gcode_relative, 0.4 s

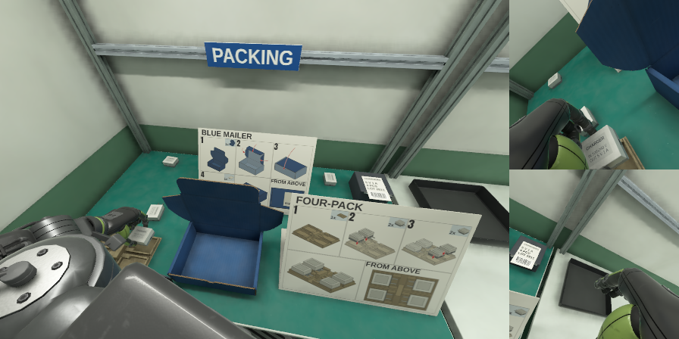R 482 -390 388, 0 0 -100, 100 0 0, 96, tips 15 -12 123, 21 106 124, 4 106 125, -13 107 122, -28 104 102. L 167 470 87, 0 1 -100, -96 -28 0, 27, tips 15 -17 124, 15 -74 125, 6 -44 64, -10 -42 57, -22 -41 52. Base. Camera 91 36 628, 63 32 -71, 45 -89 0

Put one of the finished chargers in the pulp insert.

T1 G91 G1 X0.4 Y0.1 Z-0.1
T2 G91 G1 X-6.5 Y-1.9 Z-7.5 A-0.1 B0.2 C1.3 S11.8
